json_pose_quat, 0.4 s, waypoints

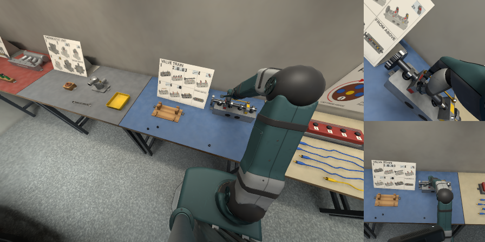R 645 35 138, 0 0 -100, 100 4 0, 1, tips 14 35 125, 16 58 125, 6 44 70. Base. Camera 8 191 780, 52 14 -84, 26 -97 0
{"arm": {"position": [0.645, 0.035, 0.138], "rotation": [0.000, -0.694, -0.720, 0.001], "gripper": 0.001, "thumb": [0.014, 0.035, 0.125], "index": [0.016, 0.058, 0.125], "middle": [0.006, 0.044, 0.070]}, "base": [0.000, 0.000, 0.000]}

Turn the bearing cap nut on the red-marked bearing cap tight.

{"arm": {"position": [0.645, 0.035, 0.139], "rotation": [0.001, -0.694, -0.720, 0.001], "gripper": 0.008, "thumb": [0.015, 0.030, 0.124], "index": [0.016, 0.063, 0.125], "middle": [0.006, 0.044, 0.069]}}
